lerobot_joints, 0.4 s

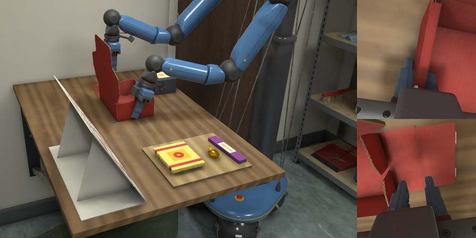R joints -1 38 76 0 -113 -1, 639 -210 120, 2 1 -100, 3 -100 -1, 28. L joints -13 23 81 -5 -82 14, 642 103 23, 38 1 -92, 2 -100 0, 13. Torso joints 645. Base. Camera 1132 1492 738, -40 -80 -44, -90 42 5
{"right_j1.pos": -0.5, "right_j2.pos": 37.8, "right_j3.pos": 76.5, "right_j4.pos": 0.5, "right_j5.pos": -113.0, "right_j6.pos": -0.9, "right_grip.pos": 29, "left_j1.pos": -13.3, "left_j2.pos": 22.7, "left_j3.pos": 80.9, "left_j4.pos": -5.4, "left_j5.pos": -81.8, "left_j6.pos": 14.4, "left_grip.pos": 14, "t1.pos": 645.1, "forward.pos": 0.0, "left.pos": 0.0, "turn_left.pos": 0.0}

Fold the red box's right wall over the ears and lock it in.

{"right_j1.pos": 8.1, "right_j2.pos": 39.2, "right_j3.pos": 68.1, "right_j4.pos": 0.0, "right_j5.pos": -107.4, "right_j6.pos": -9.7, "right_grip.pos": 0, "left_j1.pos": -13.2, "left_j2.pos": 22.5, "left_j3.pos": 79.2, "left_j4.pos": -5.5, "left_j5.pos": -80.5, "left_j6.pos": 15.0, "left_grip.pos": 4, "t1.pos": 644.3, "forward.pos": -0.1, "left.pos": 0.0, "turn_left.pos": 0.0}
